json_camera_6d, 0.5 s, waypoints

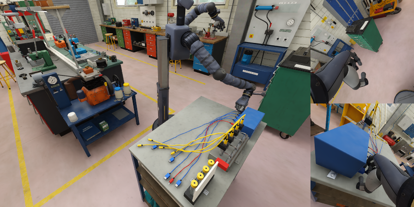R 704 79 1162, -1 92 40, -77 25 -59, 15, tips 17 26 106, 17 71 108, 6 40 77, -10 41 61, -21 40 56. L 579 -657 1307, 4 81 59, -98 15 -13, 13, tips 17 -27 106, 17 -67 107, 6 -43 74, -10 -40 66, -21 -39 60. Base. Camera 807, -4 -81 -59
{"right": {"position": [0.704, 0.079, 1.162], "rotation": [0.636, 0.318, -0.703, -0.771, 0.245, -0.587], "gripper": 0.015, "thumb": [0.017, 0.026, 0.106], "index": [0.017, 0.071, 0.108], "middle": [0.006, 0.040, 0.077], "ring": [-0.010, 0.041, 0.061], "little": [-0.021, 0.040, 0.056]}, "left": {"position": [0.579, -0.657, 1.307], "rotation": [0.191, 0.570, -0.799, -0.981, 0.147, -0.130], "gripper": 0.013, "thumb": [0.017, -0.027, 0.106], "index": [0.017, -0.067, 0.107], "middle": [0.006, -0.043, 0.074], "ring": [-0.010, -0.040, 0.066], "little": [-0.021, -0.039, 0.060]}, "base": [0.000, 0.000, 0.000]}

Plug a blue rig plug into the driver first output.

{"right": {"position": [0.698, 0.061, 1.158], "rotation": [0.633, 0.318, -0.706, -0.774, 0.239, -0.586], "gripper": 0.017, "thumb": [0.017, 0.025, 0.106], "index": [0.017, 0.070, 0.108], "middle": [0.006, 0.044, 0.074], "ring": [-0.010, 0.041, 0.064], "little": [-0.021, 0.039, 0.059]}, "left": {"position": [0.579, -0.657, 1.307], "rotation": [0.191, 0.570, -0.799, -0.981, 0.146, -0.130], "gripper": 0.013, "thumb": [0.017, -0.026, 0.106], "index": [0.017, -0.066, 0.108], "middle": [0.006, -0.043, 0.074], "ring": [-0.010, -0.040, 0.066], "little": [-0.021, -0.039, 0.060]}, "base": [0.000, 0.000, 0.000]}
